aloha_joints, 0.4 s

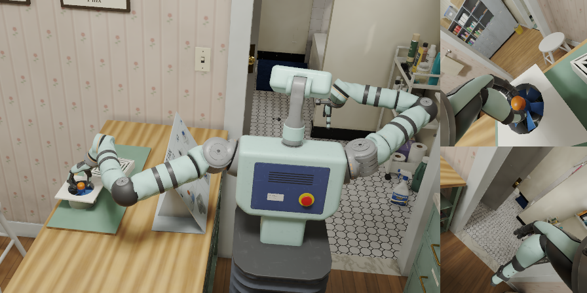R joints 101 77 -73 129 -133 95 -131, 444 -175 272, 0 0 -100, 100 0 0, 81, tips 13 -10 103, 18 89 104, 3 90 105. L joints -45 61 49 100 72 -101 109, 137 734 89, 1 -1 -100, 17 -99 1, 29, tips 13 -18 104, 20 -60 105, 5 -60 105. Torso joints 272. Base. Camera -1337 172 1207, 85 3 -52, 7 -100 5
[-0.787, 1.066, 0.855, 1.751, 1.262, -1.755, 1.908, 0.37, 0.013, -0.018, 0.104, 0.020, -0.060, 0.105, 0.005, -0.060, 0.105, 1.763, 1.340, -1.274, 2.243, -2.324, 1.656, -2.284, 1.00, 0.013, -0.010, 0.103, 0.018, 0.089, 0.104, 0.003, 0.090, 0.105, 0.272, 0.000, 0.000, 0.000]

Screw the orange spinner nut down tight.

[-0.738, 1.444, 0.572, 1.449, 1.843, -2.176, 2.962, 0.38, 0.013, -0.018, 0.104, 0.020, -0.061, 0.105, 0.005, -0.061, 0.105, 1.764, 1.342, -1.273, 2.244, -2.321, 1.656, -2.285, 1.00, 0.013, -0.010, 0.103, 0.018, 0.089, 0.104, 0.003, 0.090, 0.105, 0.272, 0.000, 0.000, 0.000]
